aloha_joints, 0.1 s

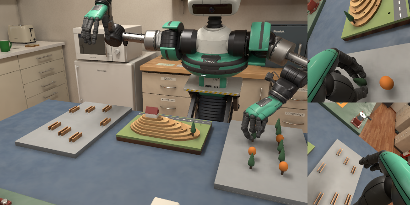R joints 119 86 -66 110 -89 97 -156, 431 -392 323, 0 -1 -100, 100 0 0, 96, tips 15 -12 123, 21 106 124, 4 106 125, -13 107 122, -28 104 102. L joints 59 62 -46 105 90 -67 -27, 516 218 42, 0 1 -100, -51 86 1, 13, tips 15 -32 124, 24 -60 125, 6 -60 126, -10 -40 66, -22 -39 59. Torso joints 200. Base. Camera 1365 198 453, -87 -34 -35, -36 93 -2
[1.026, 1.088, -0.797, 1.826, 1.573, -1.177, -0.480, 0.14, 0.015, -0.032, 0.124, 0.024, -0.060, 0.125, 0.006, -0.060, 0.126, -0.010, -0.040, 0.066, -0.022, -0.039, 0.059, 2.084, 1.502, -1.145, 1.922, -1.556, 1.685, -2.730, 1.00, 0.015, -0.012, 0.123, 0.021, 0.106, 0.124, 0.004, 0.106, 0.125, -0.013, 0.107, 0.122, -0.028, 0.104, 0.102, 0.200, 0.000, 0.000, 0.000]

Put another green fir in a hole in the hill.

[1.048, 1.086, -0.786, 1.832, 1.583, -1.205, -0.469, 0.07, 0.016, -0.038, 0.122, 0.023, -0.056, 0.124, 0.006, -0.055, 0.124, -0.010, -0.040, 0.064, -0.021, -0.039, 0.058, 2.084, 1.503, -1.145, 1.922, -1.555, 1.685, -2.730, 1.00, 0.015, -0.012, 0.123, 0.021, 0.106, 0.124, 0.004, 0.106, 0.125, -0.013, 0.107, 0.122, -0.028, 0.104, 0.102, 0.200, 0.000, 0.000, 0.000]
